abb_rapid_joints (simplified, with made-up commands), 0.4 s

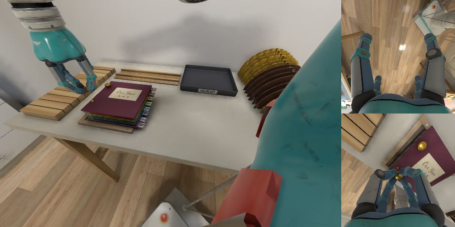R joints 68 27 -63 84 71 -92 -145, 479 -82 79, 1 0 -100, -85 -52 -1, 13, tips 0 -12 123, 13 0 123, 0 15 123, -13 0 124. L joints 80 105 -58 110 -67 103 -62, 344 466 346, 0 1 -100, 0 -100 -1, 126, tips 0 73 123, 73 0 123, 0 -73 123, -73 0 123. Torso joints 476. Base. Head -45 46. Camera 133 -57 249, 49 -49 -72, -71 -71 0
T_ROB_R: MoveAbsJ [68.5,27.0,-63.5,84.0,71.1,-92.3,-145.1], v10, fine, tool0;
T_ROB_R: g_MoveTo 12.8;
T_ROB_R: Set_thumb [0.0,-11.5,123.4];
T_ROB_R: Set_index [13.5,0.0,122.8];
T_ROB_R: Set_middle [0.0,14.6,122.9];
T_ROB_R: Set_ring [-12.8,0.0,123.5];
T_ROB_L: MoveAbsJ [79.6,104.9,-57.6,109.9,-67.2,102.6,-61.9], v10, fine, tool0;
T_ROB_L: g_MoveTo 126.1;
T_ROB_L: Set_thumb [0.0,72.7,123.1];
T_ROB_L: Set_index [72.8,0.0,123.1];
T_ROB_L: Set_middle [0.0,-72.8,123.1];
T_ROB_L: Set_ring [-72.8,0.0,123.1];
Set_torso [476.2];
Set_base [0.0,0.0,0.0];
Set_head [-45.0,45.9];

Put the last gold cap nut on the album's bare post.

T_ROB_R: MoveAbsJ [68.0,26.3,-63.9,83.1,70.7,-91.8,-145.4], v30, fine, tool0;
T_ROB_R: g_MoveTo 0.0;
T_ROB_R: Set_thumb [0.0,-2.8,118.9];
T_ROB_R: Set_index [2.4,2.0,116.9];
T_ROB_R: Set_middle [-1.0,1.7,116.0];
T_ROB_R: Set_ring [-0.1,2.0,117.4];
Set_head [-44.9,45.9];
